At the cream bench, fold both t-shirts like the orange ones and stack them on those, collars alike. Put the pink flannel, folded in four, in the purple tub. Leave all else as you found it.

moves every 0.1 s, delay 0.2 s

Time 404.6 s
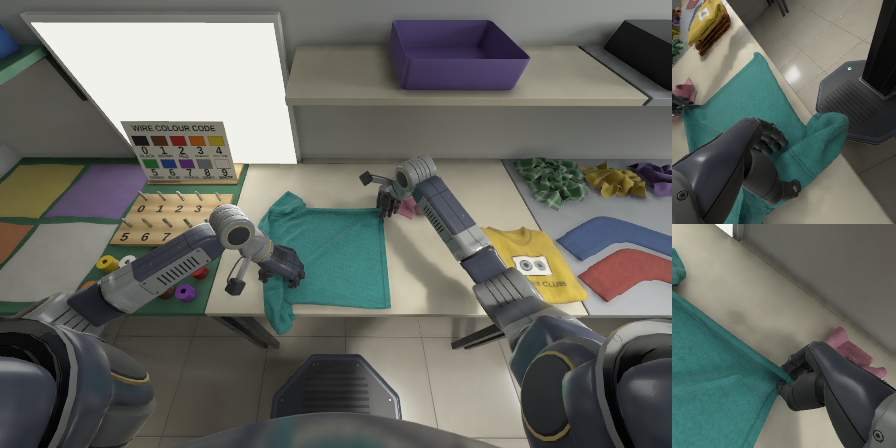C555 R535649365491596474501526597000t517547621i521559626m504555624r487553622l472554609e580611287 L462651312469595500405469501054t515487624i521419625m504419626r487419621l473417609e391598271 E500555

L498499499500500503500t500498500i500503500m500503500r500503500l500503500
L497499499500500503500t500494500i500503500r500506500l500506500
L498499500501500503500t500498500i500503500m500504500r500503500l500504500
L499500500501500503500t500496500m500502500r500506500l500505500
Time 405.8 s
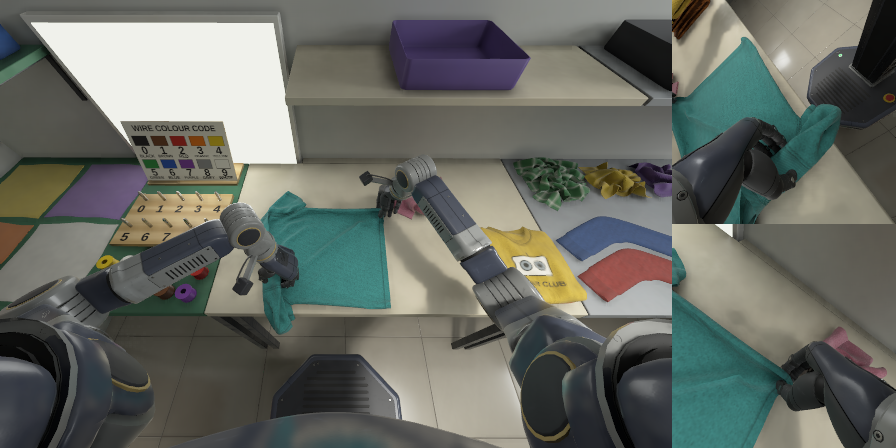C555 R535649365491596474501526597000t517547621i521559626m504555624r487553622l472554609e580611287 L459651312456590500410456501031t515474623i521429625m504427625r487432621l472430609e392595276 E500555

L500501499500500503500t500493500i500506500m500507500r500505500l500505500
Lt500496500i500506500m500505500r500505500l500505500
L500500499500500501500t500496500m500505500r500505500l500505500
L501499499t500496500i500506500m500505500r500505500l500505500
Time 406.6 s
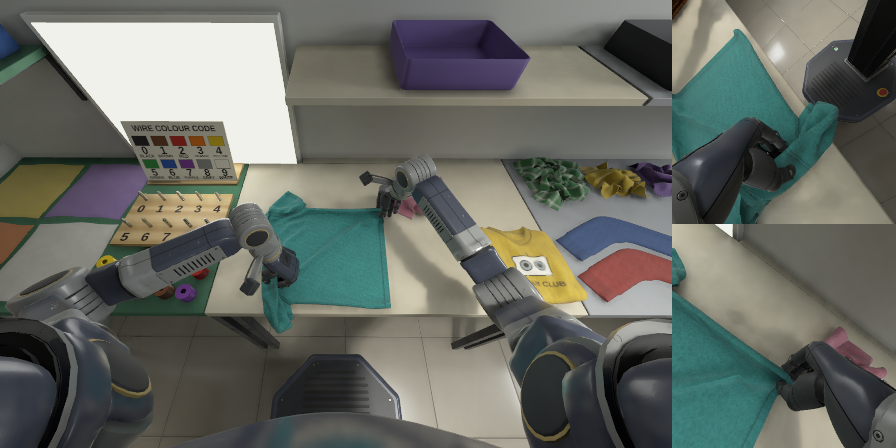C555 R535649365491596474501526597000t517547621i521559626m504555624r487553622l472554609e580611287 L459651312450586500414450501009t516465624i521442626m504442625r487444622l472442609e394595280 E500555

Lt500495500i500508498m500506500r500505500l501505500
Lt500494500m500506500r500505500l500505500
Lt500493499i500504499m500502499l500503500
L500499499t501485495i499509497m501505497
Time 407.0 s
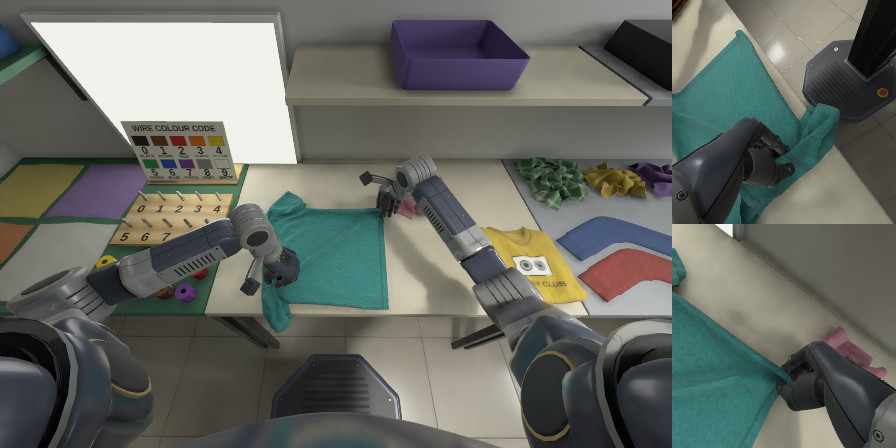C555 R535649365491596474501526597000t517547621i521559626m504555624r487553622l472554609e580611287 L459651312450586500414450501001t515463625i521447626m504447626r487450622l472448609e394595280 E500555

L499495499500500498500t502477491i498514495m501507496
L498491499500500496500t503473489i498516493m501509496
L496486498500500494500
L494483497500500492500
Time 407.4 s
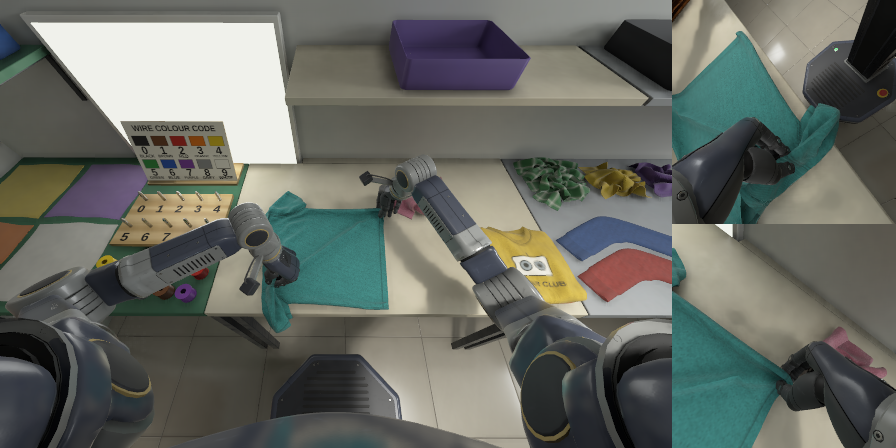C555 R535649365491596474501526597000t517547621i521559626m504555624r487553622l472554609e580611287 L459651312451587500413451501000t515462626i522448626m504449626r487453622l472451609e393595279 E500555

L491482496501500489500i493511495
L489484496500500488500
L487490495500499487500i494512495
L486495495500499486500t504477490i497514494
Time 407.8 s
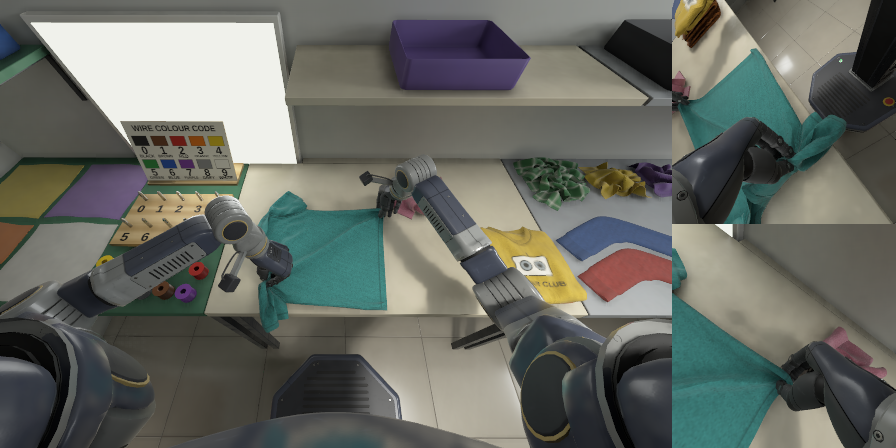C555 R535649365491596474501526597000t517547621i521559626m504555624r487553622l472554609e580611287 L457644311462593501407462501000t515459625i526451625m504449626r487453622l472451609e389594271 E500555

L484498495500499486500i498515494
L482498495500498486500e497504464
L482499494500498486500
L484499494500498486500
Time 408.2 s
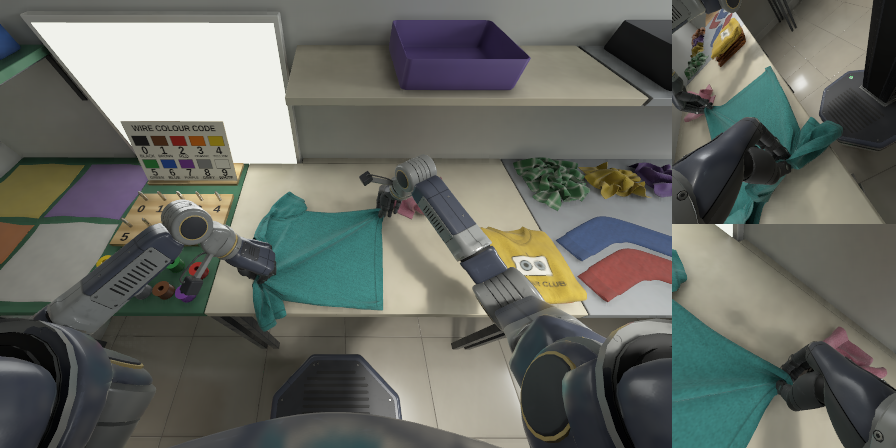C555 R535649365491596474501526597000t517547621i521559626m504555624r487553622l472554609e580611287 L451641309482598500402482499000t510459624i517449626m504447627r487453622l472451609e385597255 E500555

L486501494500498487500
L486502495500499487500
L487504495500499486500
L487506495501498486500
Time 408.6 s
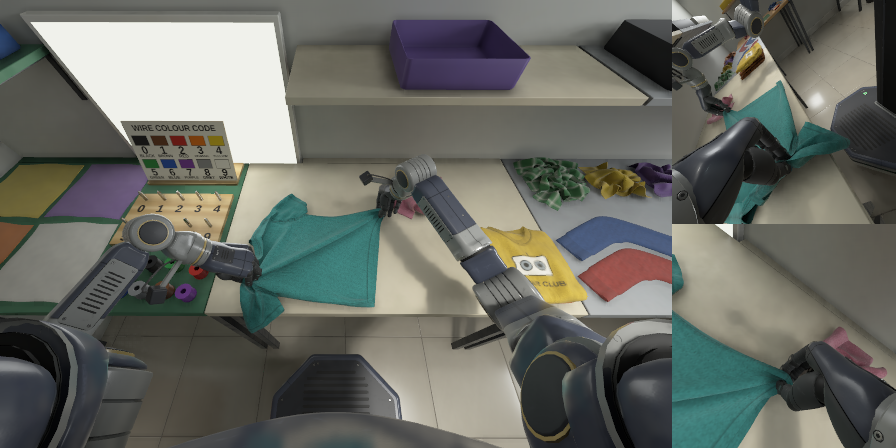C555 R535649365491596474501526597000t517547621i521559626m504555624r487553622l472554609e580611287 L445641307503600500400503496000t510460624i517449626m504447627r487453622l472451609e386599240 E500555

L488509494501498486500
L489510495500498487500
L490510496500499488500
L492509496501499490500e506505496
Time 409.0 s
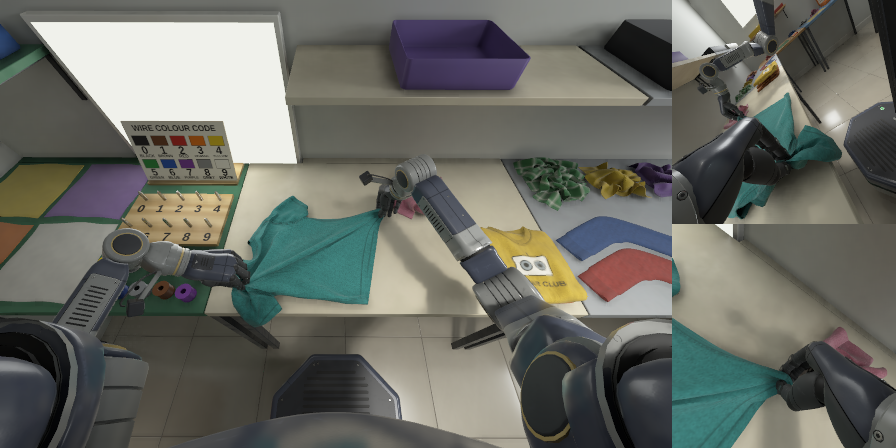C555 R535649365491596474501526597000t517547621i521559626m504555624r487553622l472554609e580611287 L440644306525597502403525494000t510460624i517449626m504447627r487453622l472451609e392604231 E500555

L495507497501499493500
L497505498500500495500
hold
L500501499
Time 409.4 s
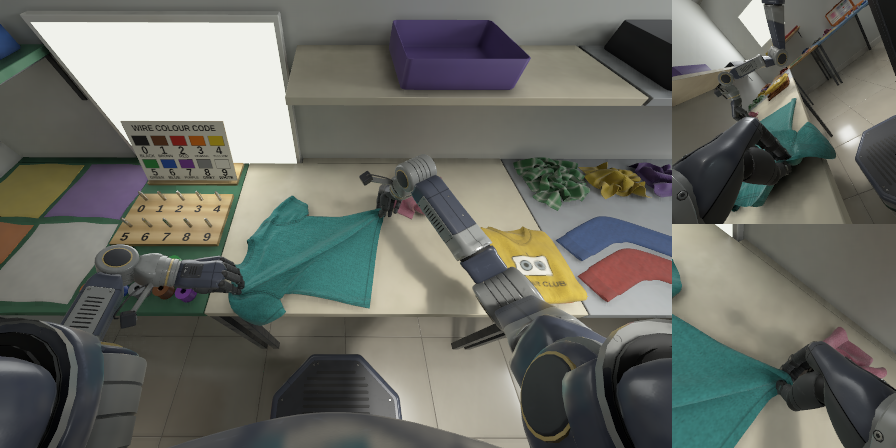C555 R535649365491596474501526597000t517547621i521559626m504555624r487553622l472554609e580611287 L437648304540592503409540493000t510460625i517449625m504447627r487453622l472451609e395607229 E500555

hold
hold
hold
hold
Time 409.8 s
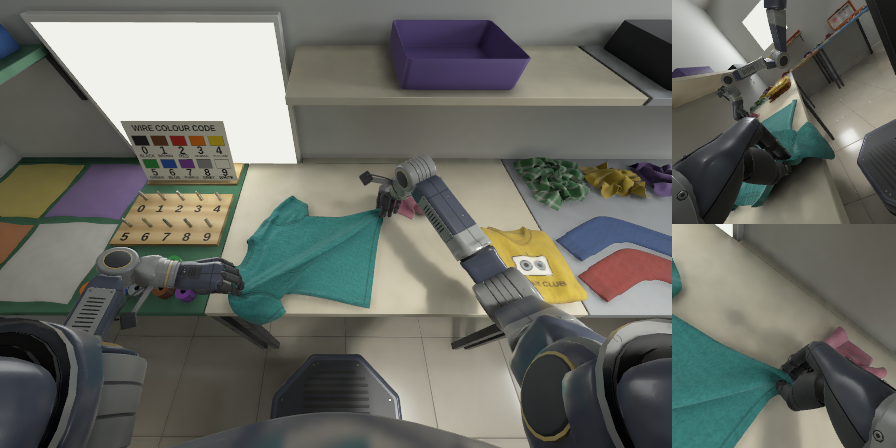C555 R535649365491596474501526597000t517547621i521559626m504555624r487553622l472554609e580611287 L437649304542591503409542493000t510460625i517449625m504447627r487453622l472451609e395607229 E500555

L503500498500499501500
L506500496500499503500
L508500496500500504500
L509501496500500504500
L508501496500500504500
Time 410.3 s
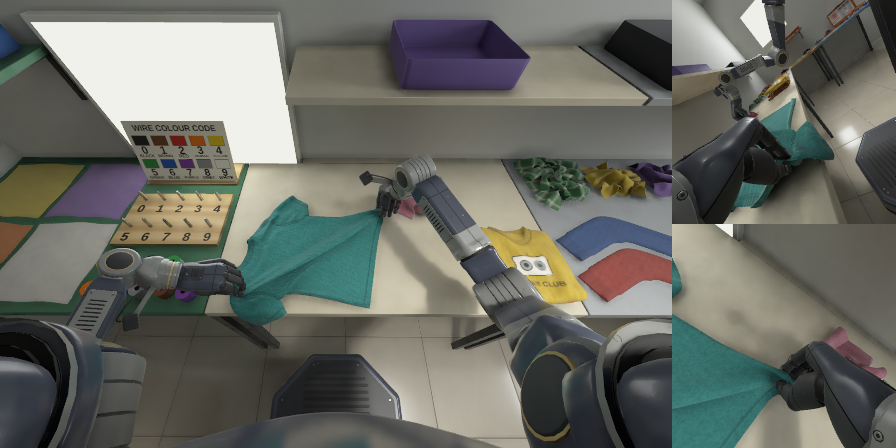C555 R535649365491596474501526597000t517547621i521559626m504555624r487553622l472554609e580611287 L438649303539592503408539492000t510460625i517449625m504447627r487453622l472451609e396608228 E500555

L507501497500500503500
L505500497
L502500498500500501500
hold
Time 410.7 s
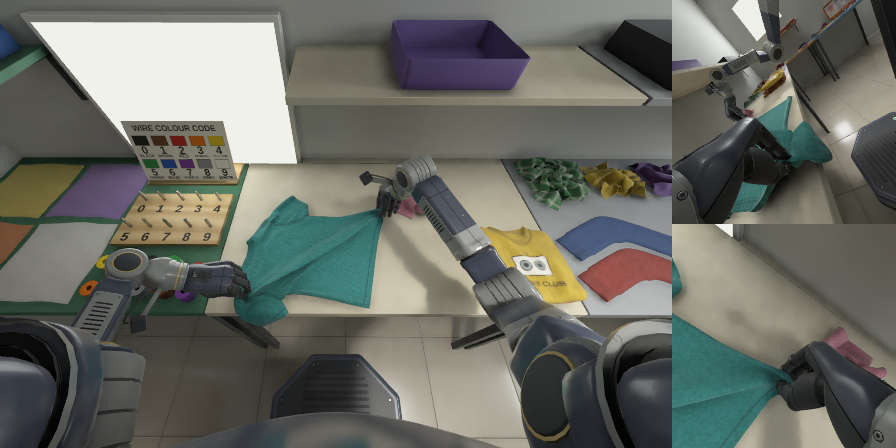C555 R535649365491596474501526597000t517547621i521559626m504555624r487553622l472554609e580611287 L441650302535594503407535492000t510460625i517449625m504447627r487453622l472451609e396608227 E500555

hold
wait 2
L500499499500500501500t507481494i503511496m501507496r500498500l500498500
L500499499500500502500t506496498i503500499m500499497r500492500l499492500
Lt505499500i502497500m500499498r500493500l500494500
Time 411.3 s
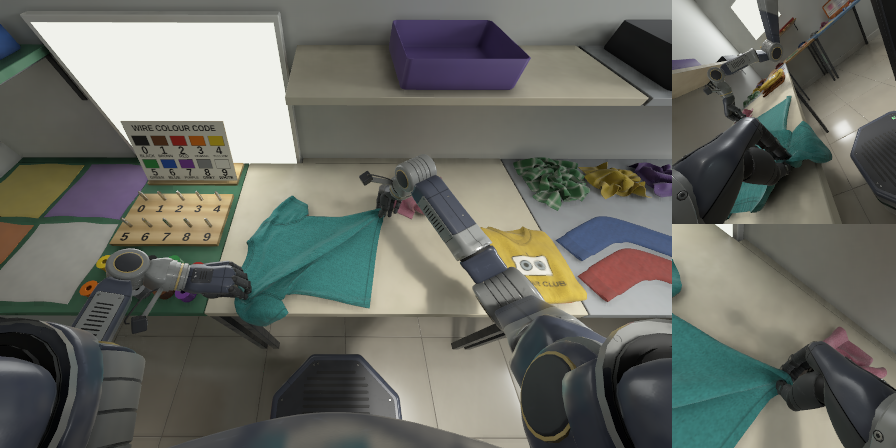C555 R535649365491596474501526597000t517547621i521559626m504555624r487553622l472554609e580611287 L441650302534594503406534492000t510460625i517449625m504447627r487453622l472451609e396608226 E500555

L501499499500500502500t504509500i500492499m500490499r500485501l500488500
Lt505502500i501490500m500496500r500497500l501497500
L500499499500500502500t504510499i501485497m500491500r500491500l500492500
Lt500502500i500493500m500499500r500499499l500498500
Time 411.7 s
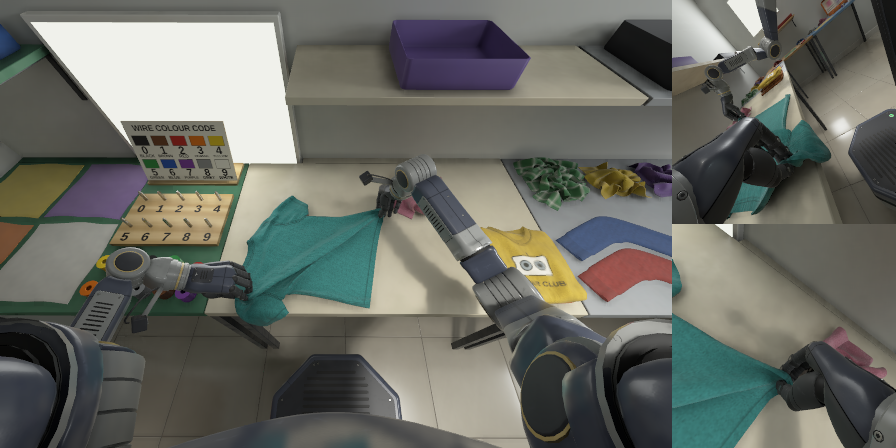C555 R535649365491596474501526597000t517547621i521559626m504555624r487553622l472554609e580611287 L441650302531595503405531492005t514464625i520447626m504442625r487441622l472441609e396607226 E500555

L500499499500500501500t499509500i500491501m500492500r500491500l500491500
L500499499500500502500t499504500i500497501m500495500r500495500
Lt499508500i500493501m500492500r500491500l500490500
L501500499500500501500t500505500i500496500l500494500
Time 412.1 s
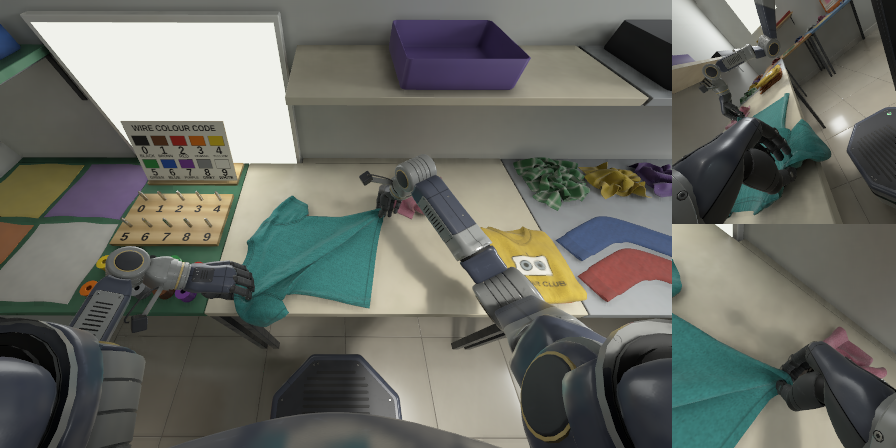C555 R535649365491596474501526597000t517547621i521559626m504555624r487553622l472554609e580611287 L441650302529596503405529492022t515471625i521434625m504435625r487435622l472434609e395607227 E500555

hold
Li500499500
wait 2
L497494500499500503500t500502500i500498500m500498500r500499500l500498500
L494487500499500506500t500503500i500497500m500497500r500497500l500497500
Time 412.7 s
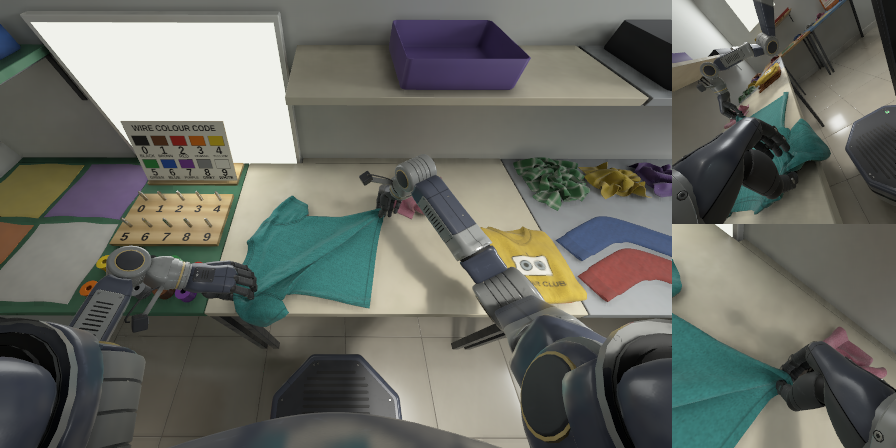C555 R535649365491596474501526597000t517547621i521559626m504555624r487553622l472554609e580611287 L441650302528596503404528492033t515477625i521429626m504429625r487428622l472427609e395606227 E500555

L492482500500500509500t500504500i500496500m500496500r500496500l500496500e486485505
L492479502500500511500
L496479507499498510500t500504500i500497500m500497500r500497500l500497500
L502480514499496509500m500497500
